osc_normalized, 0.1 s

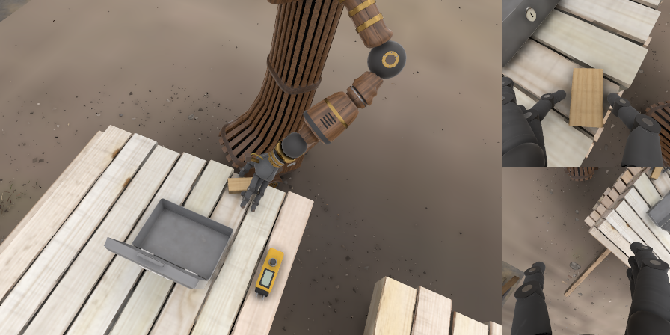R 666 22 1473, 0 0 -100, 0 100 0, 126, tips 0 -75 145, 23 74 147, 0 74 147, -23 74 147. L 360 536 835, 60 -11 -79, -31 -95 -10, 64, tips 0 43 145, 23 -102 129, 0 -39 146, -23 -99 132. Camera 651 1061 1853, -28 -47 -84, -92 39 9

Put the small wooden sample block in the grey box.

[0.000, 0.000, 0.000, 0.000, 0.000, 0.000, -1.00, 0.000, 0.000, 0.000, 0.000, 0.000, 0.000, 0.000, 0.000, 0.000, 0.000, 0.000, 0.000, 0.002, -0.003, -0.004, 0.000, 0.000, 0.000, -0.07, 0.000, 0.000, 0.000, 0.000, 0.000, 0.000, 0.000, 0.000, 0.000, 0.000, 0.000, 0.000]
